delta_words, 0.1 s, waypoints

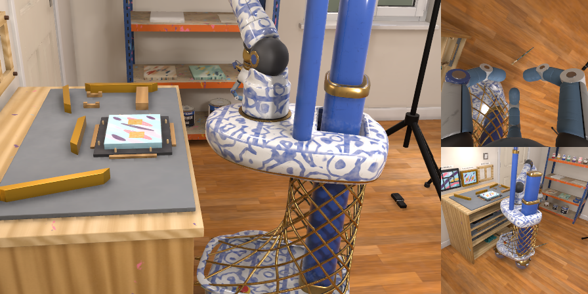R 130 675 1847, -3 97 23, 99 -1 15, 30, tips 0 -23 133, 20 11 132, -20 11 133. Base. Camera 1391, 2 43 90, 100 -3 0

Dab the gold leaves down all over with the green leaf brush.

R right 51 down 62 near 2 tipnear 1 cw 2 open 1t500500500i500500500m499500500
